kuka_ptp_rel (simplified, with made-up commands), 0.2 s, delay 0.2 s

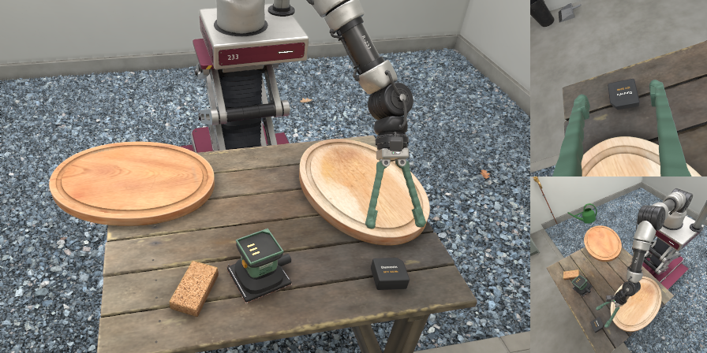R joints -9 69 17 69 -97 29 -75, 827 162 131, 68 -13 -72, -19 -98 0, 92. Torso joints 118. Camera 1441 -301 856, -74 21 -65, 25 97 2

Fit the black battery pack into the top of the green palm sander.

PTP_REL {A1 0.09, A2 -0.50, A3 0.06, A4 0.38, A5 0.29, A6 0.04, A7 -0.28}
SET_torso({t1 -10.7})
